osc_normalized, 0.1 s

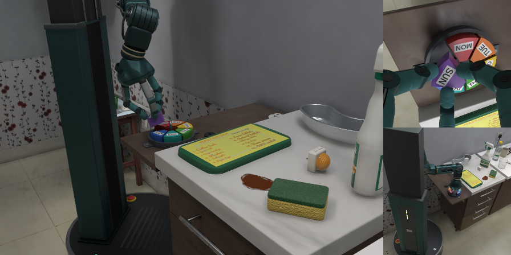R 202 -288 42, 29 2 -96, 95 8 30, 26, tips 0 -21 153, 19 11 152, -19 11 152. Base. Camera 509 -1242 391, -19 91 -37, 98 19 -4

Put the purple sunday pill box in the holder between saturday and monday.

[-0.002, 0.001, -0.001, 0.000, 0.000, 0.000, 0.85, 0.000, 0.000, 0.000, 0.000, 0.000, 0.000, 0.000, 0.000, 0.000, 0.000, 0.000, 0.000]
